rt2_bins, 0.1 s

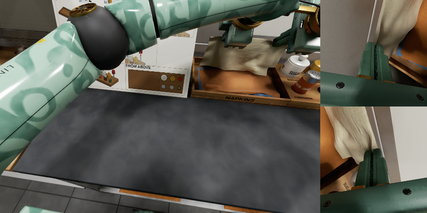R 666 -278 146, 66 1 -75, 75 -1 66, 2. L 664 -125 150, 66 -1 -75, -75 0 -66, 2. Base. Head 8 54. Camera 211 11 385, 58 9 -81, 15 -99 0

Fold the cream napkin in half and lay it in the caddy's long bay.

0 133 128 132 127 125 128 255 134 128 133 128 124 128 255 128 128 128 128 128
